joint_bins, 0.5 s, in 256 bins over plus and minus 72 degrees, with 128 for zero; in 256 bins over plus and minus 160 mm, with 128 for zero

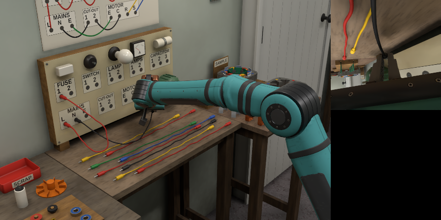R joints 23 27 78 -52 50 76, 901 -498 58, 23 -75 -62, 95 30 -1, 10. Base. Camera 294 852 723, 34 -84 -41, -93 -37 -3

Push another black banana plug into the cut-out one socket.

121 121 132 156 110 82 0 128 128 128
